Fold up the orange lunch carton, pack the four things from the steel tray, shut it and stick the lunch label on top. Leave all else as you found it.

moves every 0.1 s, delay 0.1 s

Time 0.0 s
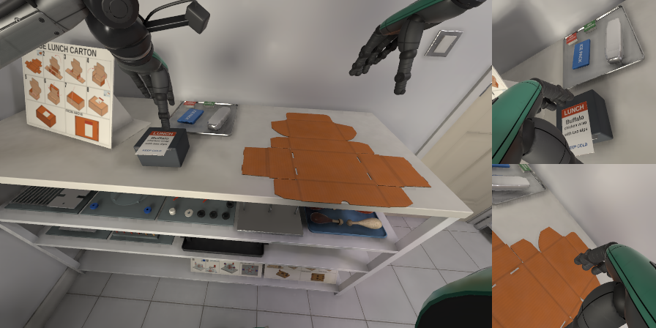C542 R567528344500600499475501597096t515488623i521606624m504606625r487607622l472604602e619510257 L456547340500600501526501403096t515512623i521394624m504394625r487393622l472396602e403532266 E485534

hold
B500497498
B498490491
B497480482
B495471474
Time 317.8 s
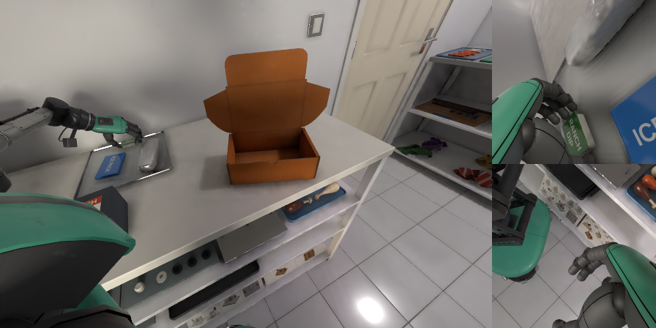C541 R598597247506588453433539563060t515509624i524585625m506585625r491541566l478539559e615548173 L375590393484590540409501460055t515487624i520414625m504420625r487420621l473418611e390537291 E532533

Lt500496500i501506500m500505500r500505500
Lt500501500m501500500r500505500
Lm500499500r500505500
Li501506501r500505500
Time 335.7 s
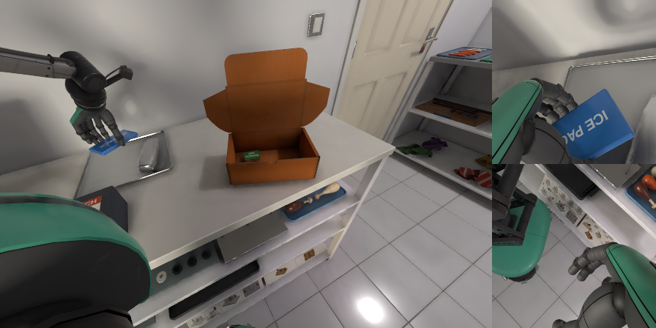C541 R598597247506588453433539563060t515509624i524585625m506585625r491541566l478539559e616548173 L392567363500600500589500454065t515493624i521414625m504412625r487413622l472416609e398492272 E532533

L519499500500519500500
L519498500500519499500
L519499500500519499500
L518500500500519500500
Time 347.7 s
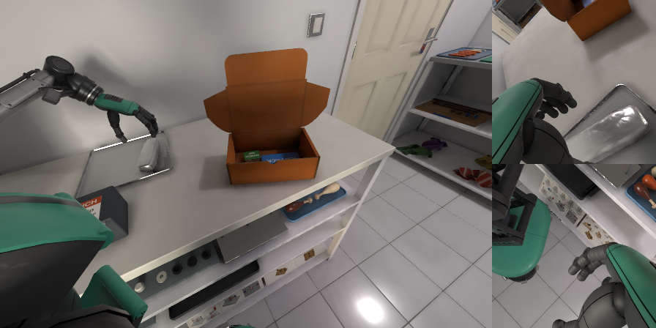C541 R598597247506588453433539563060t515509624i524585625m506585625r491541566l478539559e616548173 L407572369500600500403500475075t515498625i521408625m504408626r488407621l472406607e386534285 E532533

L500537503
L500532501
L500524500
L500517499
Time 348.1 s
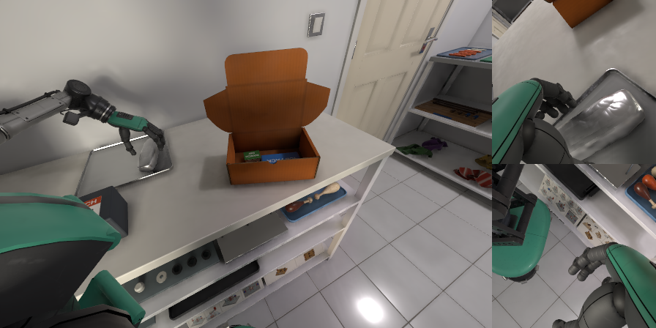C541 R598597247506588453433539563060t515509624i524585625m506585625r491541566l478539559e616548173 L407585370500600500403500477075t515498625i521408625m504408626r488407621l472406607e387534285 E532533

L499510499
L499503500
hold
Lt500499500i500503500m500503500r500504500l500501500
Lt500497500i500505500m500505500r500506500l500503501
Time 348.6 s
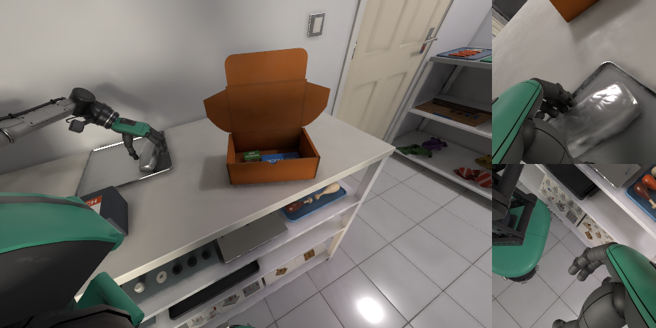C541 R598597247506588453433539563060t515509624i524585625m506585625r491541566l478539559e616548173 L407589370500600500403500477075t515498625i521408625m504408626r488407621l472406607e387535286 E532533

Li500505500r500506500l500506502
Lt500497500i500505500m500505500r500505500l500509501
Lt500497500i500505500m500505500r500505500
Lt500497500i500505500m500505500r500505500l500505500
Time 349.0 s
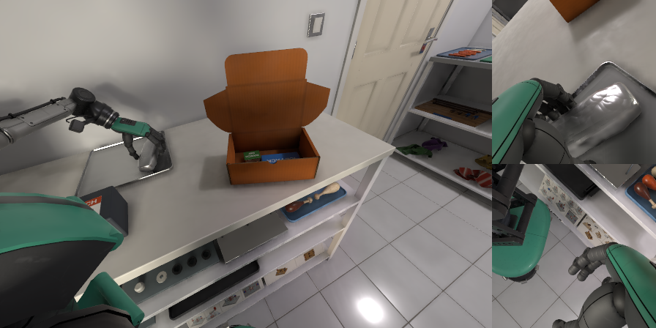C541 R598597247506588453433539563060t515509624i524585625m506585625r491541566l478539559e616548173 L407589370500600500403500477066t515495625i521415625m504414626r488415621l473415609e387535286 E532533

Lt500497500i500505500m500505500r500505500l500505500
Lt500497500i500505500m500505500r500505500l500506500
Lt500496500i500499500m500505500r500505500l500505500
Lt500496500i500498500m500506500r500505500l500505500
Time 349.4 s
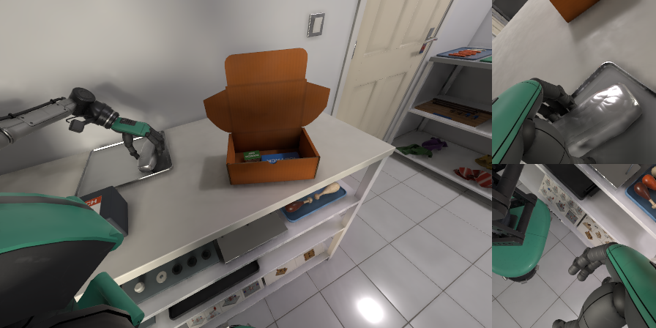C541 R598597247506588453433539563060t515509624i524585625m506585625r491541566l478539559e616548173 L407589370500600500403500477058t515492625i521420625m504419626r488420621l472421609e387535286 E532533

Lt500496500m500506500r500505500l500506500
Lt500498500i500502500m500501500r500500501l500501500
Lt500490499i500506500m500501499r500501500
Lt500483498i500509499m500502498r500502500
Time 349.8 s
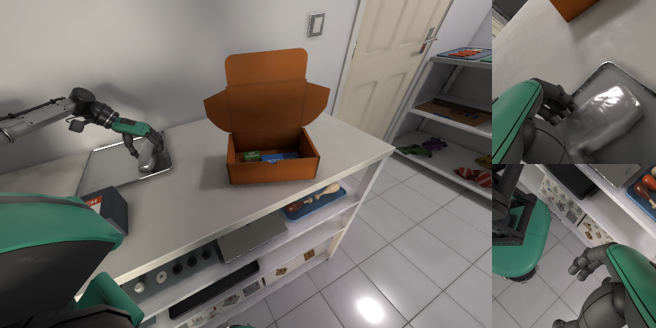C541 R598597247506588453433539563060t515509624i524585625m506585625r491541566l478539559e616548173 L407589370500600500403500477054t515490625i521418625m504424626r488424622l472426609e387535286 E532533

L501499500t500482498i500508499m500504499
L501494500t500482498i500510499m500508499r500503499l500501500
L500485500m500509499r500504499
L500470500
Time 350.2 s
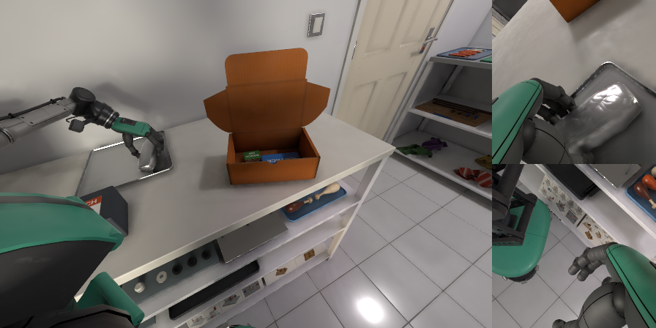C541 R598597247506588453433539563060t515509624i524585625m506585625r491541566l478539559e616548173 L407587370500600500403500477048t516486625i521423625m504423626r487424622l472424609e387534285 E532533

L500459500t500482497r500503500l500501500
L500469499m501507498
hold
hold
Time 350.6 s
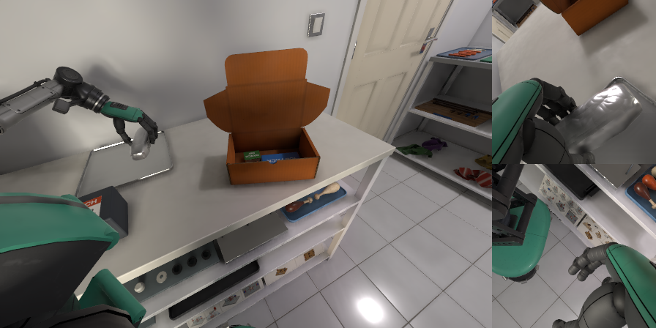C541 R598597247506588453433539563060t515509624i524585625m506585625r491541566l478539559e616548173 L407575370500600501403500476048t516487625i521423625m504424626r487425622l472425609e387534286 E532533

hold
hold
hold
L501498499
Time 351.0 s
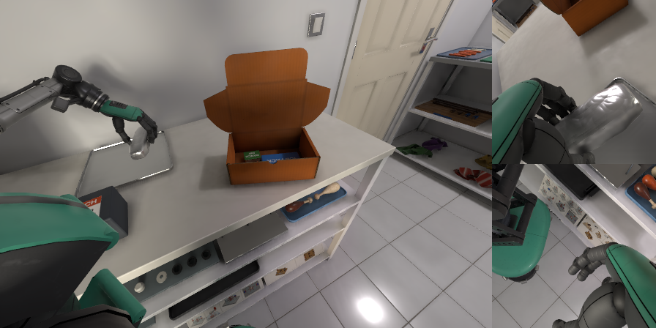C541 R598597247506588453433539563060t515509624i524585625m506585625r491541566l478539559e616548173 L407575370500600500403500476048t516487624i521423625m504424626r487425622l472425609e387534285 E532533

Lt498482497l500501500
hold
hold
L516492486
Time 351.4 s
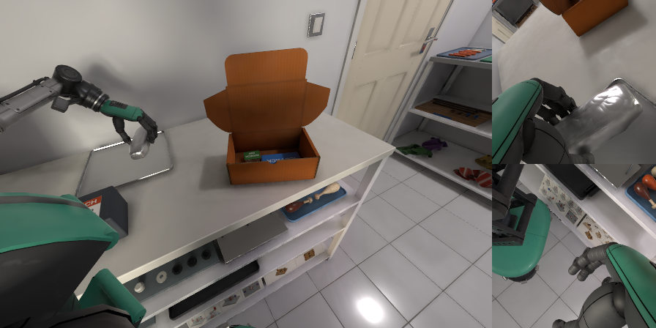C541 R598597247506588453433539563060t515509624i524585625m506585625r491541566l478539559e616548173 L407575370500600500403500476048t515487624i521424625m504424626r487425622l472425609e387534285 E532533

L532484473500499500500e487497473
L540480466500498500500e487496470
L540480467
L542484470499498500500
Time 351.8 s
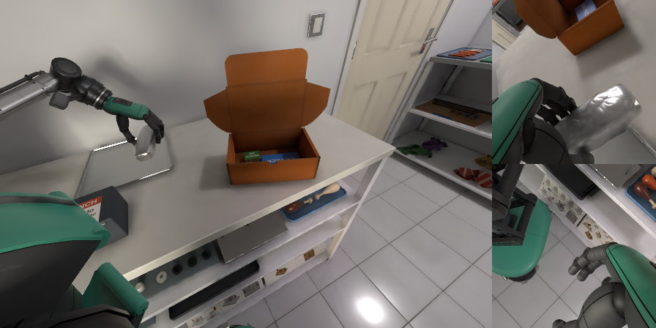C541 R598597247506588453433539563060t515509624i524585625m506585625r491541566l478539559e616548174 L422568358500600501403500475048t515487624i521424625m504424625r487425622l472425609e382532275 E532533

L544486474499497499500
L548492480499497499500
L551496486500497499500
L552498489500497500500
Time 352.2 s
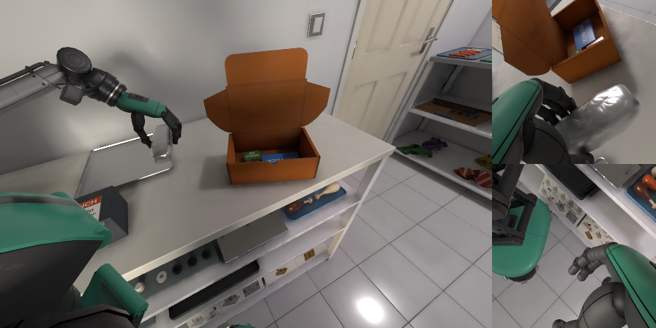C541 R598597247507588453433539563060t515509624i524585625m506585625r491541566l478539559e616548173 L439565350500600500404500471048t515487624i521424625m504424625r487425622l472425609e381530271 E532533

L552498490500497500500
L552499490500497499500
L552499490500496499500
L551499492500492500500
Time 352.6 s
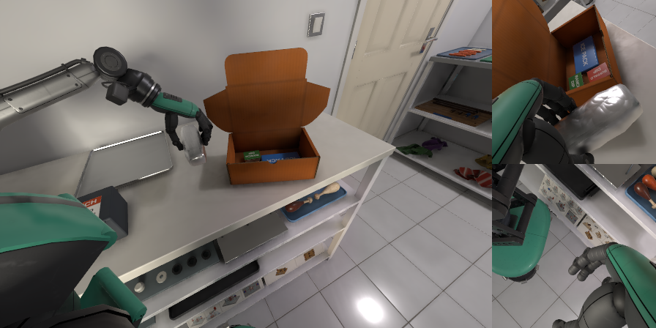C541 R598597247507588453433539563060t515509624i524585625m506585625r491541566l478539559e616548173 L464565345500600500406500466048t515487624i521424625m504424625r487425622l472425609e384531280 E532533

L548499494500488500500
L541498498501485499500
L533498501501482500500
L527499502500481500500
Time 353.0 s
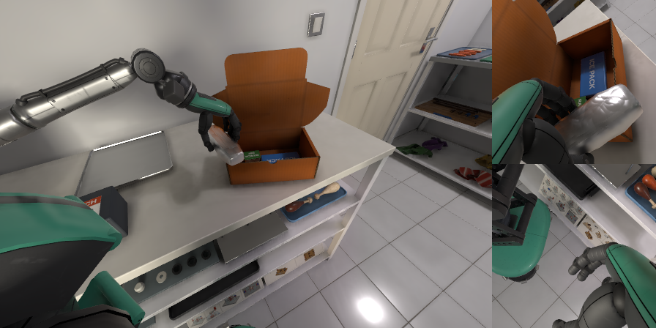C541 R598597247507588453433539563060t515509624i524585625m506585625r491541566l478539559e616548173 L482565344500600500416500446048t515487624i521424625m504424625r487425622l472425609e390534291 E532533

L525499502500481500500
L524499503500481500500
L525499503501481500500
L525499503501481500500e525506525
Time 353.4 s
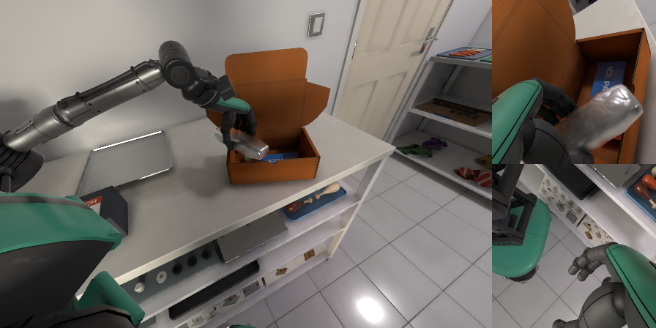C541 R598597247507588453433539563060t515509624i524585625m506585625r491541566l478539559e616548173 L493565346500600500434500425048t515487624i521424625m504424625r487425622l472425609e398538301 E532533

L524499503500481500500
L521499504500481500500
L518500504500481501500
L515500505500481501500
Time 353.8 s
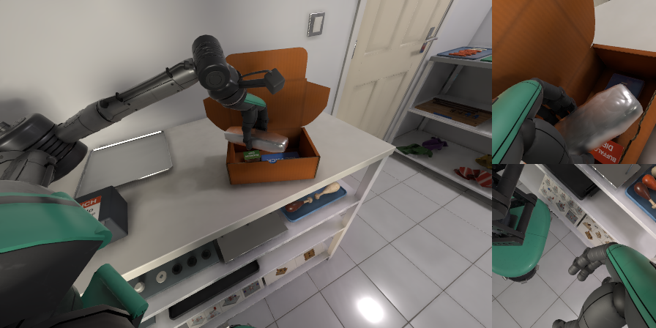C541 R598597247507588453433539563060t515509624i524585625m506585625r491541566l478539559e616548173 L502565348500600500458500409048t515487624i521424625m504424625r487425622l472425609e410540311 E532533

L513500507501481500500t500481498r501503499l501502500
L511500508501482500500
L510501508500482500500
L510506507500481501500
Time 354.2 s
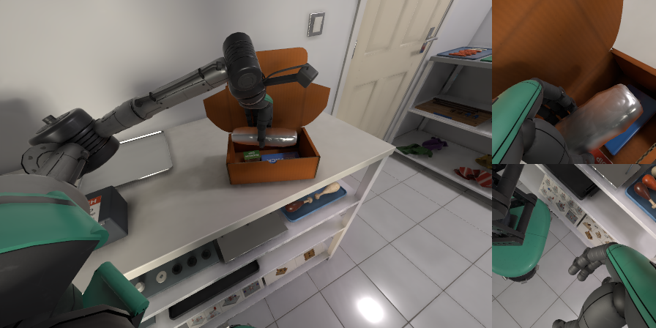C541 R598597247507588453433539563060t515509624i524585625m506585625r491541566l478539559e616548173 L507565351500600500484500401048t515487625i521424625m504425625r488425621l473426609e421542317 E532533

L510513507500482501500
L506527506500488500500
L502539504500495500500e500511499
L499538502e496509497
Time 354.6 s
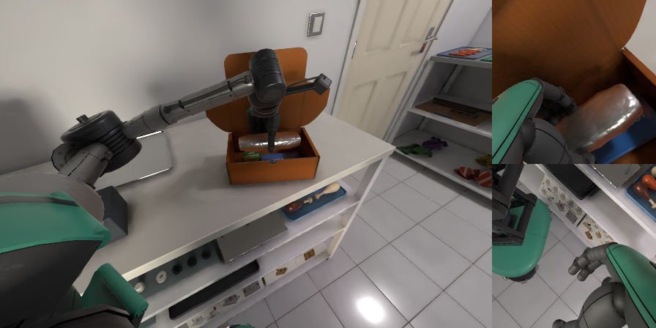C541 R598597247506588453433539563060t515509624i524585625m506585625r491541566l478539559e615548173 L509577354500600500503500400048t515487625i521424625m504425625r488425621l473426609e427546319 E532533

L499528501t500486498i499506499m500505499r500502500l500501500
L500515500t500495500i500502500m500502500r500501500l500501500
Lt500501500i500499500m500499500r500499500l500499500
Lt500501500m500498500r500498500l500498500
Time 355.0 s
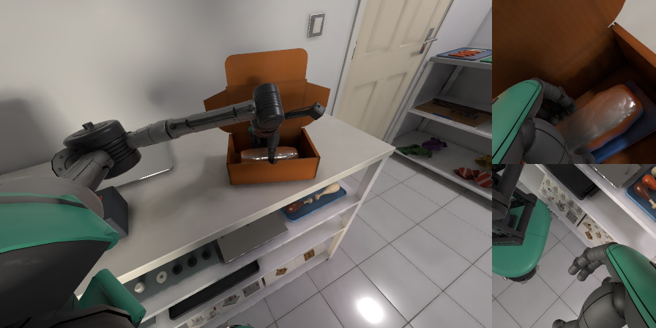C541 R598597247506588453433539563060t515509624i524585625m506585625r491541566l478539559e616548173 L510585354500600500502500400051t516489625i521423626m504424626r488425622l473426609e426548318 E532533

Lt500501500i500498500m500498500r500497500l500497500
Lt500502500i500498500m500498500r500497500l500497500
Lt500504500i500494500m500493500r500493500l500493500
Lt499507500i500491500m500491500r500490500l500489500
